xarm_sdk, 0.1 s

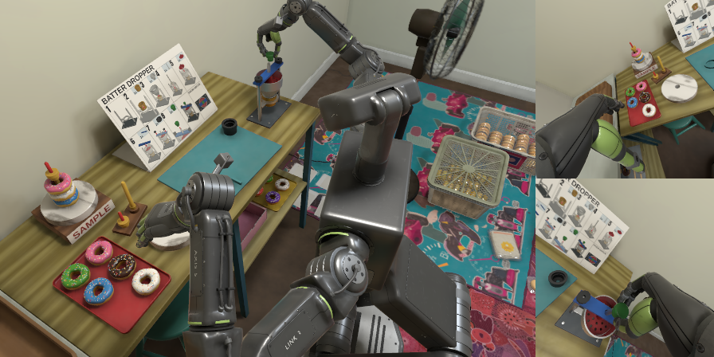R 442 -575 1061, 0 0 -100, 97 -22 0, 23, tips 14 22 124, 23 59 126, 6 60 125, -10 42 56, -22 42 51. L 374 254 1115, 0 0 -100, -100 0 0, 96, tips 15 12 123, 21 -106 124, 4 -106 125, -13 -107 122, -28 -104 102. Base. Camera 51 626 1791, 22 -64 -74, -95 -30 -1
right.set_servo_cartesian([442.0, -574.8, 1060.6, -179.9, -0.1, 77.1])
right.set_gripper_position(205)
right.move_thumb(14.3, 21.5, 124.5)
right.move_index(23.4, 59.0, 125.5)
right.move_middle(6.4, 60.4, 125.2)
right.move_ring(-10.0, 42.3, 56.2)
right.move_little(-22.0, 41.8, 51.3)
left.set_servo_cartesian([373.5, 254.1, 1114.8, 179.8, 0.1, -89.9])
left.set_gripper_position(850)
left.move_thumb(15.1, 12.0, 123.1)
left.move_index(21.1, -105.7, 124.2)
left.move_middle(4.0, -106.2, 125.3)
left.move_ring(-12.5, -106.9, 121.6)
left.move_little(-28.1, -104.4, 102.2)
base.move(0.0, 0.0, 0.0)

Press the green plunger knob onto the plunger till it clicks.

right.set_servo_cartesian([442.7, -574.9, 1059.9, -179.9, 0.0, 77.0])
right.set_gripper_position(76)
right.move_thumb(15.4, 33.1, 122.5)
right.move_index(22.3, 53.0, 123.6)
right.move_middle(6.1, 55.5, 123.8)
right.move_ring(-10.1, 41.8, 56.8)
right.move_little(-21.4, 41.5, 51.5)
left.set_servo_cartesian([373.4, 254.0, 1114.9, 179.8, 0.0, -89.9])
